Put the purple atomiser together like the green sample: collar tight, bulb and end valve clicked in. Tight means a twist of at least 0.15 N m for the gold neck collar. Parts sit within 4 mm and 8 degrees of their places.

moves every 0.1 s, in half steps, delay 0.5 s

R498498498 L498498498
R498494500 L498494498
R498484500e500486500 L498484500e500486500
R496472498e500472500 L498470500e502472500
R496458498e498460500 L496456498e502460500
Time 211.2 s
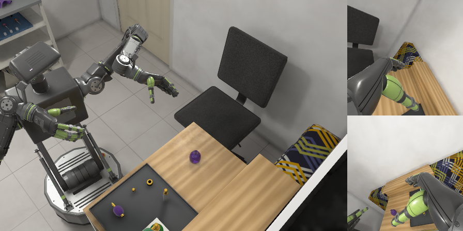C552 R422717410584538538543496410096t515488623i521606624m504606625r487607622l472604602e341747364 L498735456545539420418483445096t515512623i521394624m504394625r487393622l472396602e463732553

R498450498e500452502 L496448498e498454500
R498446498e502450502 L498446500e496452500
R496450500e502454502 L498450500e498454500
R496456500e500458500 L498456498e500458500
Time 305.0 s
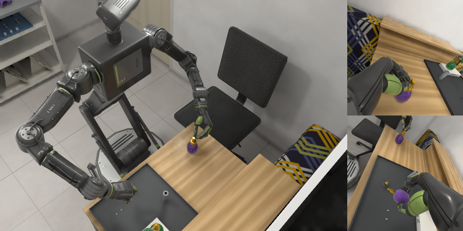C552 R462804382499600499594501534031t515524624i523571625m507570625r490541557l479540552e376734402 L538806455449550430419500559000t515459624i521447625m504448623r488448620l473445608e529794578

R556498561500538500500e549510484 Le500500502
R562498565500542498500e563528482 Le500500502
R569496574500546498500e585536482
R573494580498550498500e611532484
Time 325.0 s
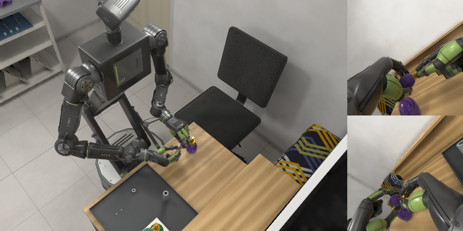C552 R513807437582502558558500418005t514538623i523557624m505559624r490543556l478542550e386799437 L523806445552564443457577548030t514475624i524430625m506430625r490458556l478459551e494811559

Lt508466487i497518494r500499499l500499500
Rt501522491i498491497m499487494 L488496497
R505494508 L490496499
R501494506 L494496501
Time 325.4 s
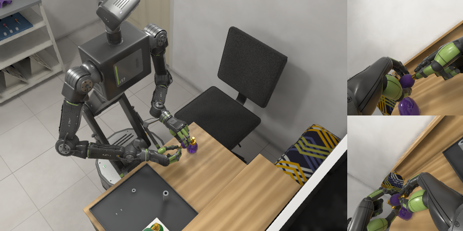C552 R514807438581503558558500419005t515538623i523557624m506559624r490543556l478542550e387799437 L523806444552564444457577547030t512475624i524430625m506430625r490458556l478459551e494812558

R498496504t502521491 L498496502
R498498502t502520491i499492496 L500496504
R498498500t502520492m500488494
Rt501517493i499494497m500489495 L500498504
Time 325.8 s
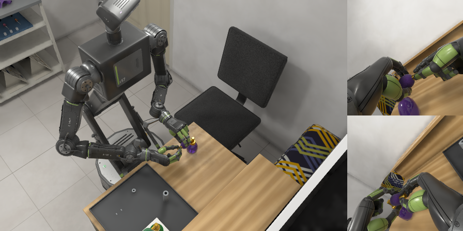C552 R514807438581503558558500419005t514538623i523557624m506559624r490543556l478542550e387799437 L523806444552564444457577547030t513475624i522430625m506430625r490457556l478458551e494812558

Rt501514495i499495499m500491496
Ri499494498m500490495
Rt501515494 L502498502
hold
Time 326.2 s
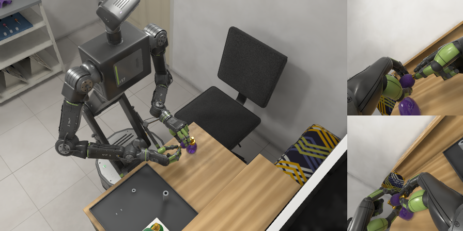C552 R514807438581502558558500419005t514538623i523557624m506559625r490543556l478542550e387799437 L523806444551564443457577548030t514475624i522430625m506430625r490457556l478458551e494811559

Rt500511496i499496499m500493497 Lt504474491i499514496m500511496
R498498500t500504499i499499500m500497499 Lt501491498i500505499m500504499
Rt500499500i500501500m500501500 Lt500501500i500499500m500499500
Rt500497500i500503500m500503500 Lt500503500i499497500m500497500
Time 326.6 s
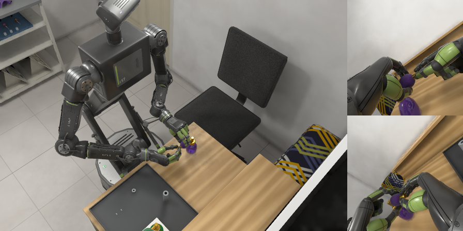C552 R513807438581502559559500419006t515538624i524557624m506559625r490543556l478542550e387799437 L523806444551564443457577548030t515475624i523430625m506430624r490457556l478458551e494811559

Rt500495500i500505500m500505500 Lt500504500i499495500m500495500
Rt500484500i501515500m500514500r500498504l500499503 Lt500517499i500484500m500483500r500502504l501502503
Rt500486500i500513500m500513500r500499503 Lt500515499i501488500m500488500r500501504l501503505
Rt500490500m500507500r500498507l501498506 Lt500509500i501493500m500493500r500502507l500501503
Ri499502500r500499504l500499503 Li501500500l501502503
Ri500500501r500500504 Lr500500503l501501503
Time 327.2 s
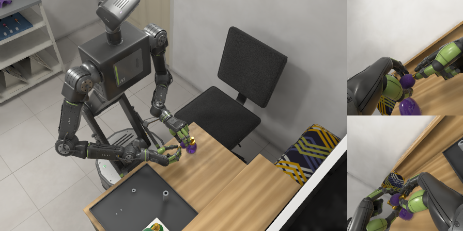C552 R513807438581502558558500419012t515534624i524561625m507563625r490543556l478542550e386799437 L523806444551564443457577548037t515479624i522427625m506427625r490457556l478458551e494811559

R498498500i500500501r500500502l500500502 L498496504t500499500r500500502
R483498489r500500502 L487484515r500500502
R466494477r500500502 L476470528r500500502l500500502e495500516
R449482466r500500502l501500502 L465452539e490500521
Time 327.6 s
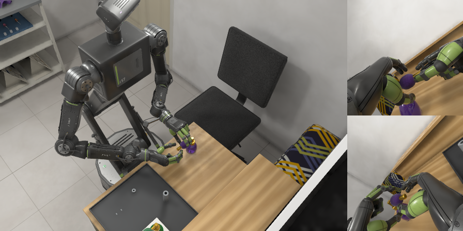C552 R513807438581502558558500419038t514521624i524573625m507574625r490541562l478540556e386799437 L523806444551564443457577548062t515492624i523415625m506415625r490460563l478460555e494811559

R440470459r500499501 L458440548r500500501e480500522
R442458459r500499501 L458436548e476500518
R451452466 L462440544e475500512
R464460475 L471452535e478500506
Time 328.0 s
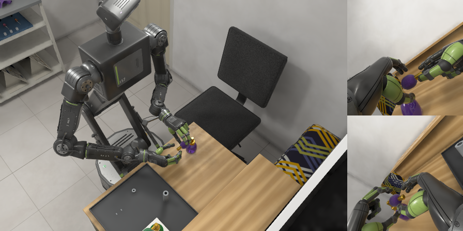C552 R510806435581502558558500419038t514520624i524573626m507574625r490541565l478539558e383797435 L521803447551564443457577548061t515491624i524416625m506416625r490460565l479461558e494811561

R476472484 L482468524e484500503
R489484493 L493484513
hold
hold
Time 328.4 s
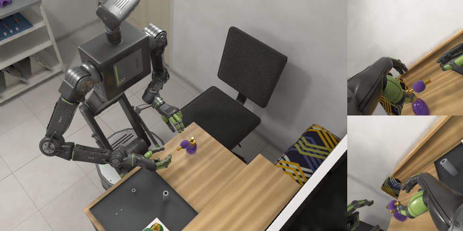C552 R497798426581503559559500419038t514520624i524573626m507574625r490540566l479539559e372786429 L512790457551564443457577548061t515491624i524416625m506416625r490460566l478461559e489812565

hold
hold
hold
hold
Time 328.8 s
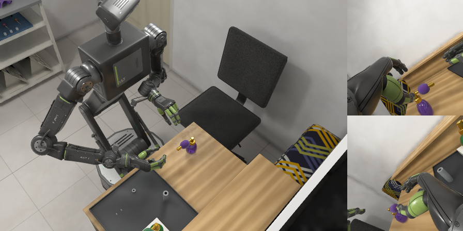C552 R494795424581502559559500419038t514520624i524573626m507574625r490540566l479539559e368782427 L509786460551564443457577548061t515491624i524416625m506416625r490460566l478461559e487812566

L502498502500500502500
hold
hold
hold
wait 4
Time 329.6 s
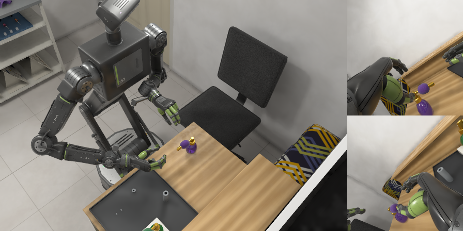C552 R494795424581502559559500419038t514520624i524573626m507574625r490540566l479539559e368782427 L509786460551565443457576548061t515491624i524416625m506416625r490460566l478461559e487812566

hold
hold
hold
hold
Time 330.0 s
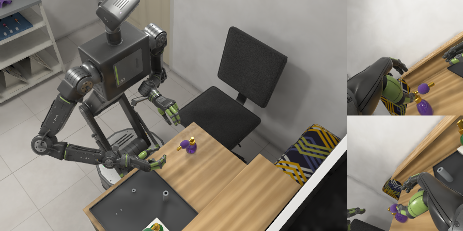C552 R494795424581502559559500419038t514520624i524573626m507574625r490540566l479539559e368782427 L509786460551565443457576548061t515491624i524416625m506416625r490460566l478461559e487812566

hold
hold
hold
hold
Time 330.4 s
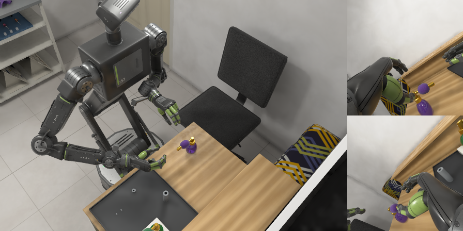C552 R494795424581502559559500419038t514520624i524573626m507574625r490540566l479539559e368782427 L509786460551565443457576548061t515491624i524416625m506416625r490460566l478461559e487812566

done
